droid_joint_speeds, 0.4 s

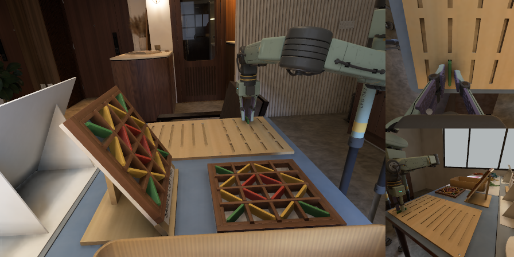R joints -8 104 91 116 77 83 0, 501 -340 24, 0 0 -100, 95 -31 0, 19. Torso joints 589. Base. Camera 1001 452 354, -28 -88 -38, -94 33 -5

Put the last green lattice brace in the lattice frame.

[0.00, 0.00, 0.01, 0.00, 0.01, -0.01, 0.00, 1.00, 0.000, 0.000, 0.000, 0.000]
